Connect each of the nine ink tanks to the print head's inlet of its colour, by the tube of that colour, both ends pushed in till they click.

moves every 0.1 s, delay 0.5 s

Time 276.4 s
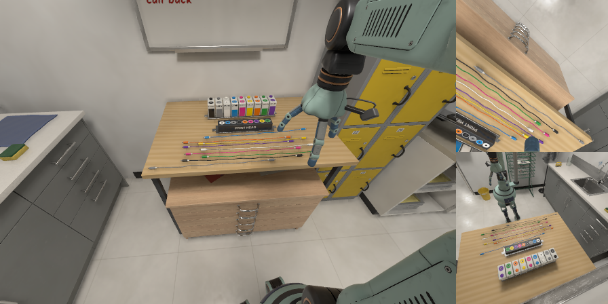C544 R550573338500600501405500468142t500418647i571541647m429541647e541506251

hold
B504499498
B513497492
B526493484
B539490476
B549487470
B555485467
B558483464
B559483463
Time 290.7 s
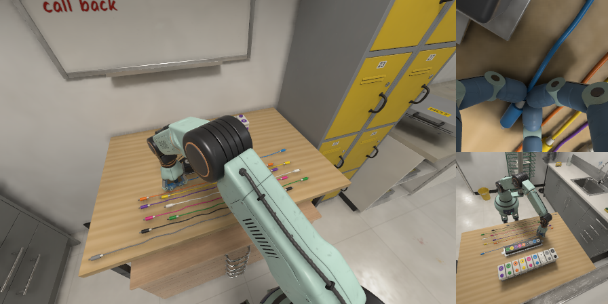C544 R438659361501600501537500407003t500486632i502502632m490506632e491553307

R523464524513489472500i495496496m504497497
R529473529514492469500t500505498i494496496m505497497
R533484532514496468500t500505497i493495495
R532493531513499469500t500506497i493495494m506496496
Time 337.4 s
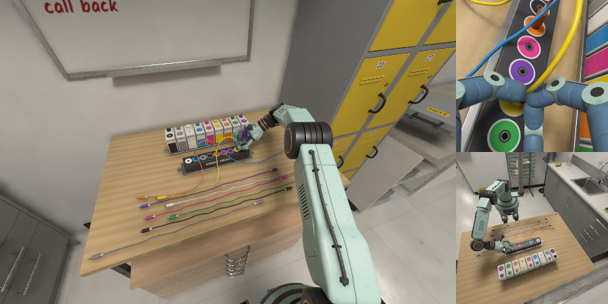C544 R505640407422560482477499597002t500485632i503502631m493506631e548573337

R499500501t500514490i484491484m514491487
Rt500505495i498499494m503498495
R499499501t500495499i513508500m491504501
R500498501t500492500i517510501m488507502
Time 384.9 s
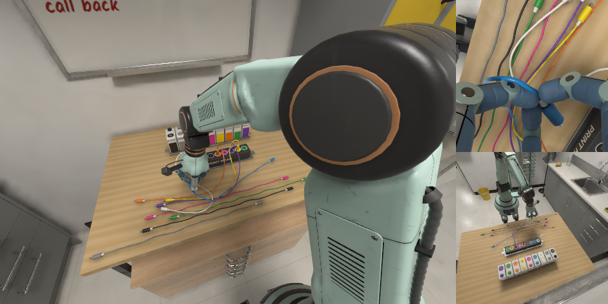C544 R464620335479597491484505599002t500498632i512508632m490505631e523515280

R492502546488528516500
R492503546488527517500
R491503547488527518500
R491506547487526518500
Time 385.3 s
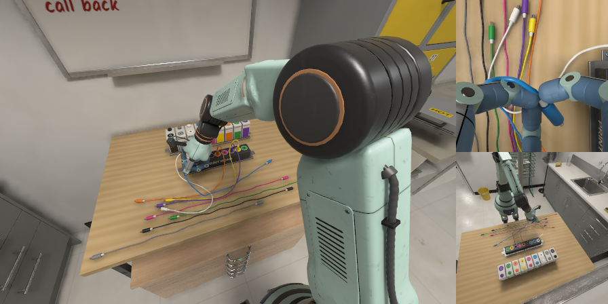C544 R459618350454588489524524594002t500498632i512508632m490505631e524519288

R491512544486525517500
R493521536486523515500
R494528526487521513500
R497531514489515510500
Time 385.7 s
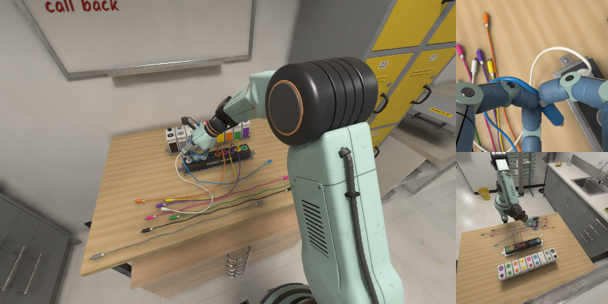C544 R455618370431572499550549571002t500498632i512508632m490505631e524526300

R499530504492509506500
R500522499496505503500t500504497i494495496m505498497
R500512498t500503498i495496497m503498498
R500506498
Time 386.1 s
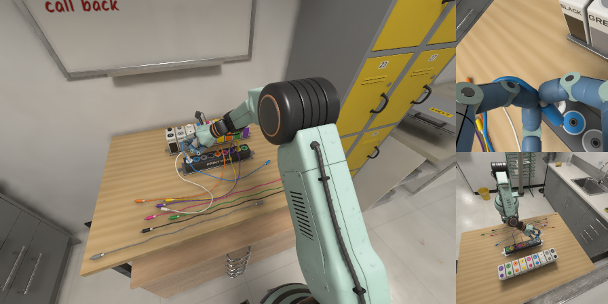C544 R451624388417555512555574538002t500498632i512508632m490505631e524537312

hold
R500500500
hold
R500500500
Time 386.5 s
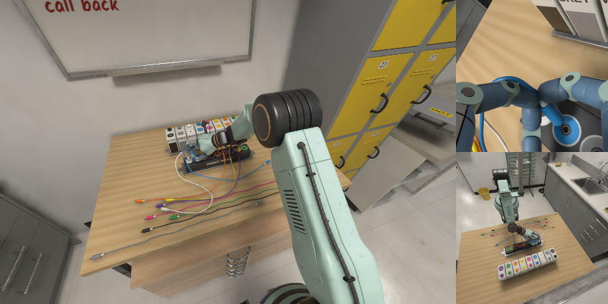C544 R451635391415550518553582523002t500498632i512508632m490505631e522544318

R501503499m503499498
R501506499i495496497
R501508500t500503498
R501507500
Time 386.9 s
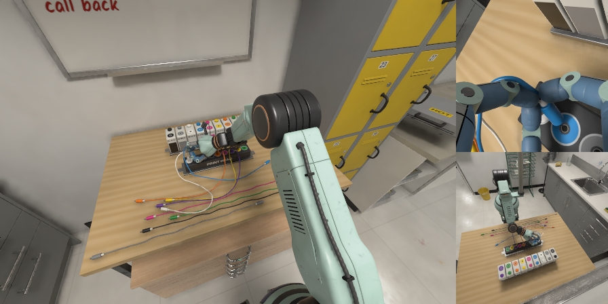C544 R451636390415550518553582524003t500498632i512508632m490505631e522545319

R502505498501500498500m503499499
R505503496503500495500
R506503496503500494500m504499498
R507503496503500495500t500505496i492497495m505498497
R507503496503500495500
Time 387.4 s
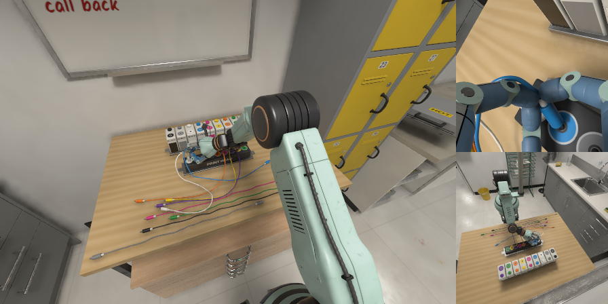C544 R451638390415550518553582524003t500498632i513508633m490505631e522546319

R506503496503500494500
R506502497503500494500t500505497i492500497m503499498
R506503496503500495500
Ri491499496m504499497
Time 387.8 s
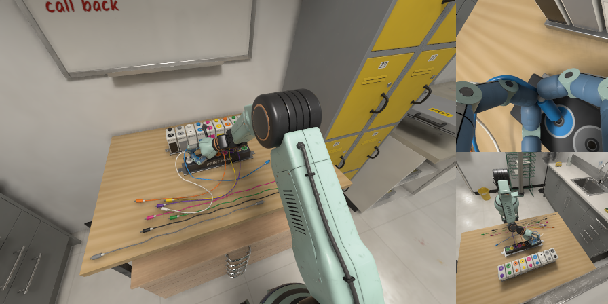C544 R452639390418553519557578527004t500497633i515506633m490505632e522544318

R502503499500500498500
hold
hold
R502503499
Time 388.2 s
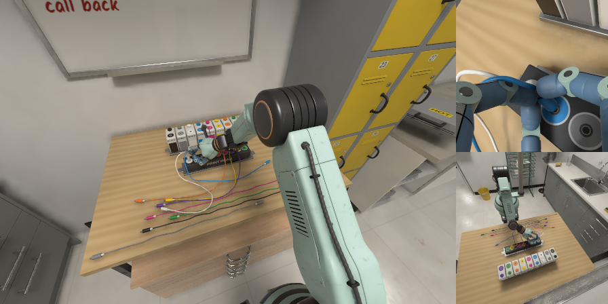C544 R455639388422558522562572531004t500496633i515504633m490504631e522541315

R503504498499501500500t500509493i487497492m508496494
R503506499t500510493i486497492
R502510499t500510492i485497491m509495493
R501513499t500511492i484496491
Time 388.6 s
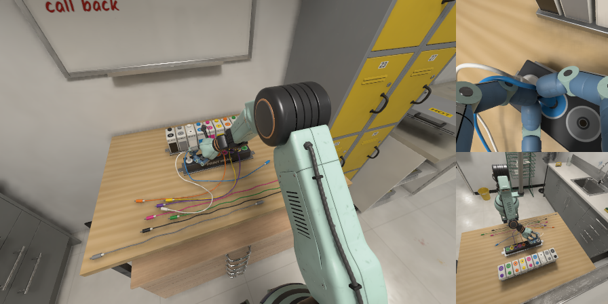C544 R455639388424560523564570532004t500496634i516504633m491505631e522540314

R501515500i484496490m510495493
R502517500498500499500t500513491i483497489m510495492
R503518500t500514490i482498489m511495491
R503517500
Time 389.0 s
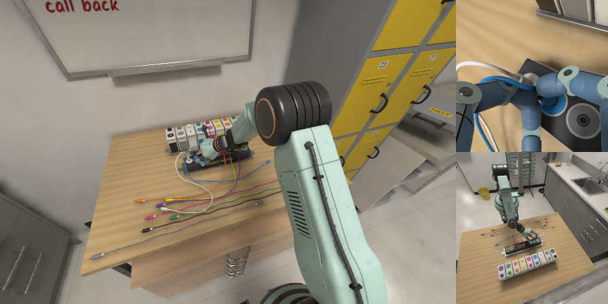C544 R456639387423560524564570531004t500496634i516504633m491504631e523539314

R504514501t500516488i481500490m512496490
R503506502
R502499502t500517488i479500490m513495489
R501498502
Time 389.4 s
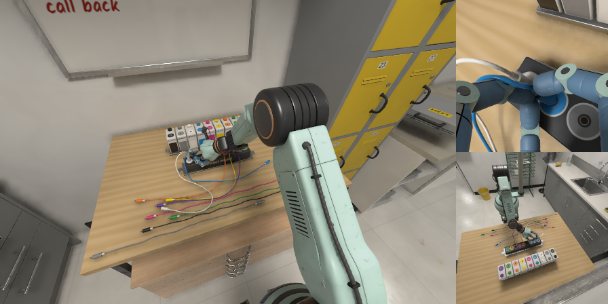C544 R456641388423559523564570532005t500494635i516500631m492502631e522541316

Rt500516487i479497488m514494487
Rt500516486i478496487m515493486
Rt500517486i478495486m516492485
Ri478494486
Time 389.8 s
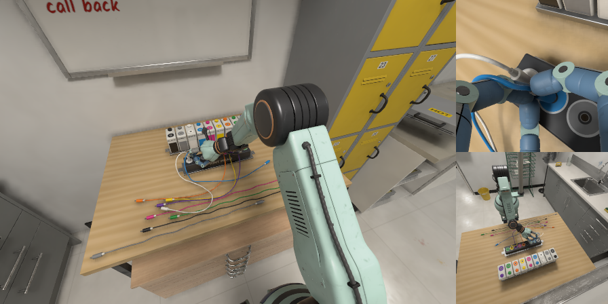C544 R456641387423560523564570531005t500494634i516498630m492502631e522541316

R502500502t500510490i483496490m511495490
R502499502t500497496i492501497m502500497
Rt500488499i499505501m495504501
R501499501t500487499i500506501m494505501
Rt500488500i500507501m494505502
Rt500492500m497503501
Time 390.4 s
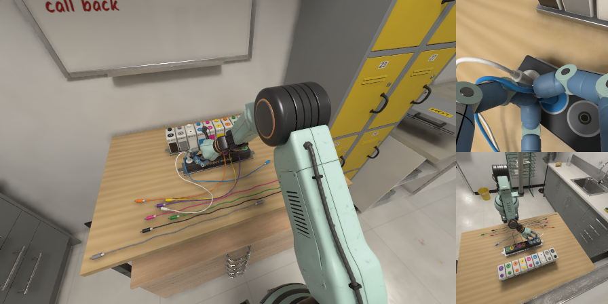C544 R456640387423560523564570530003t500497634i515501631m492504631e523540315

Rt500495500i500506502
Ri499507502
Rt500499500
Ri499507502
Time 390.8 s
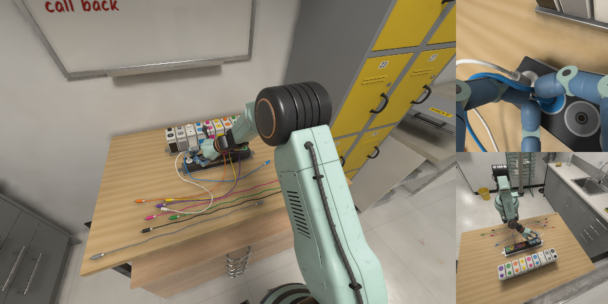C544 R456639387424560523564570530012t500487632i515503631m488506632e523540314

R500501500t500501500i498508502
R499500501500499500500t500501501
R498499502500495500500t500502501i498509502
R498499502501491500500i498508502
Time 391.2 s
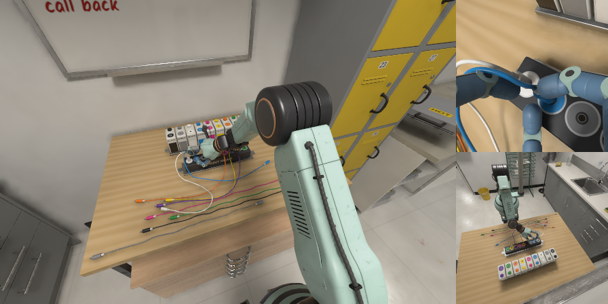C544 R456639387424560523565570531020t500480632i516505632m485509633e523539314

R499500501501493500500
Rt500500501
hold
Ri500504501
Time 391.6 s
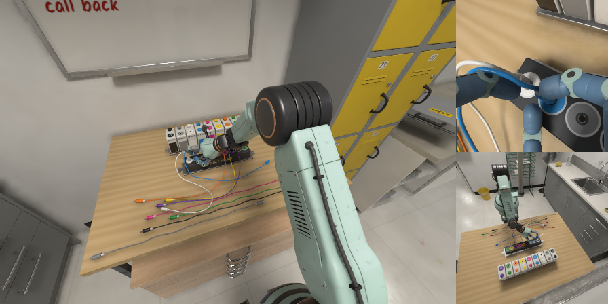C544 R456638387423560523564570531019t500481632i515507632m485509633e523539314

hold
R499503500499500500500i500503501
R499503499t500501500
Ri500502502
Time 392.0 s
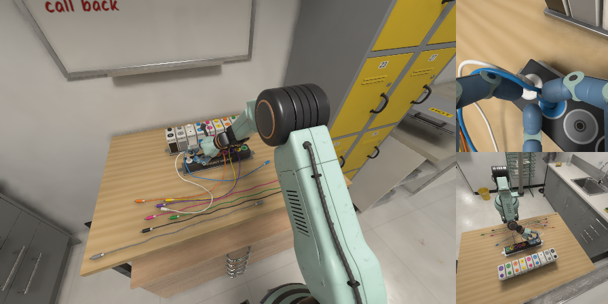C544 R456638388422560517561569538019t500483633i514511633m485509633e523541316

R498502498499500499500
hold
Rt500499500
Ri499502501
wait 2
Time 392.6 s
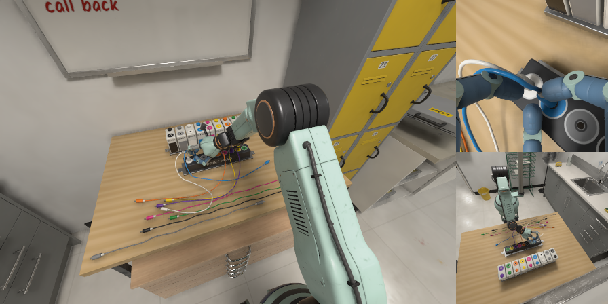C544 R456638388422560516561570537018t500484633i515510633m485509633e523541316

R499502500
Ri500502500
R499502500500500501500
hold
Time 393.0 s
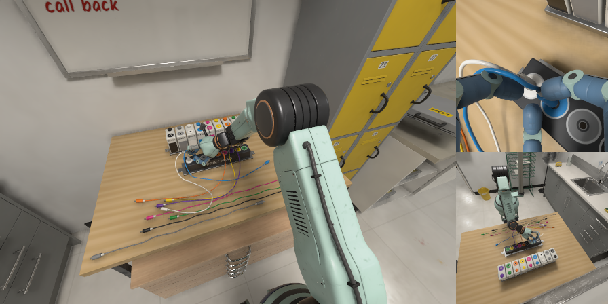C544 R455638387422561516562569537018t500483633i515509633m485509633e523541316

hold
Rt500504500m503498500
Rt500505499i500501500m504497500
Rt500505499i500500501m504497500
Rt500505500i500500501m504497500
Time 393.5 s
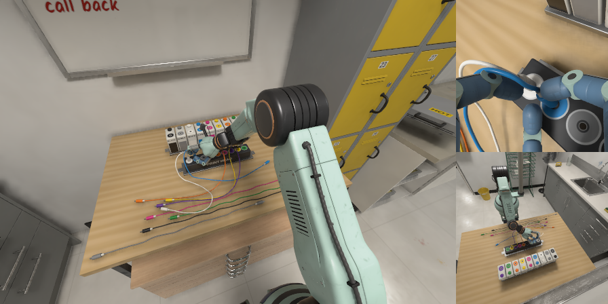C544 R455638387422560516562570537018t500483633i515509633m485509633e523541316

Rt500504500m504497500
Rt500504500i500501500m504497500
Rt500505500m505498500
Rm500501500
